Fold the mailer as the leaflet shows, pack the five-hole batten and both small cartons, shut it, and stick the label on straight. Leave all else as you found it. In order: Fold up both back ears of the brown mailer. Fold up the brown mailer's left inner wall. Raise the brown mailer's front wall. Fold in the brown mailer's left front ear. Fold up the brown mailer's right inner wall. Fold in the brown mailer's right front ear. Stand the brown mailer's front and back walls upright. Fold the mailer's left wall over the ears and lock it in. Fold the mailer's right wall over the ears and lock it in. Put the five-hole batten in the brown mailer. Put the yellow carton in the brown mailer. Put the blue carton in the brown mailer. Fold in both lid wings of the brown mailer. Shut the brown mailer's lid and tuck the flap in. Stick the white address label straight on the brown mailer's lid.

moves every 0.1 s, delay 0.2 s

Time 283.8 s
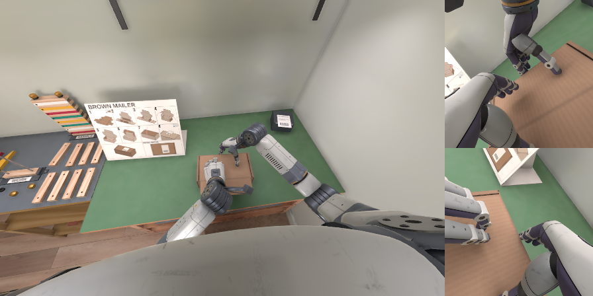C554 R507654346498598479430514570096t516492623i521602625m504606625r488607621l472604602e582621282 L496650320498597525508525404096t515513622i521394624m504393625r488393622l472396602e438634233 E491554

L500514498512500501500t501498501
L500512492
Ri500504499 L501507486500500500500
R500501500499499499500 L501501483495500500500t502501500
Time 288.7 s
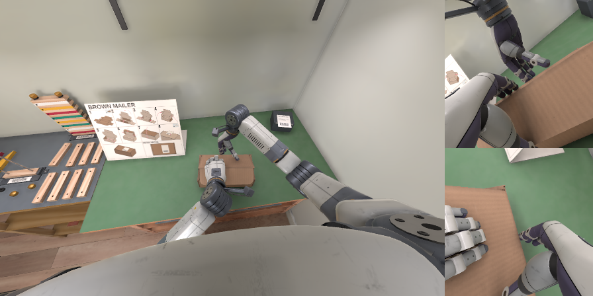C554 R507649347526585453440552561096t515488623i522601626m504606625r488607621l472604602e568613300 L496646321499595530505530405096t515509624i521394624m503394625r488393622l472396602e438634232 E491554

R499498500496502497500i502501500 L501501513502501500500m501500500
R499498500497502497500i502502500 L501501512i501500500
R499498500497502497500i501501500 L501500512501501500500t500498500
R499499500497501498500 L500501513e499499511
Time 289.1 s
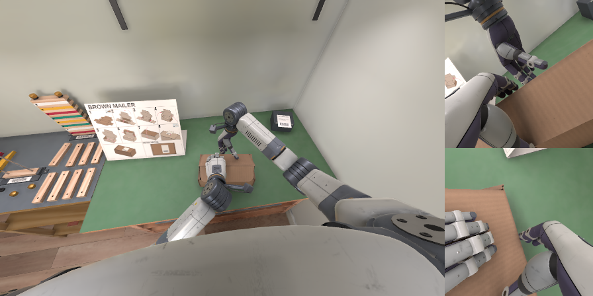C554 R507648347527581448445557560096t515488623i522603625m504606625r488607621l472604602e565611302 L497646325499595531504531405096t516510623i521395624m504395626r488393622l472396602e438634235 E491554

L500501513501500500500e499499511
R499500500498500499500i501497501 L499501512
L500500509
R499499499499500499500i501496501 L500500507
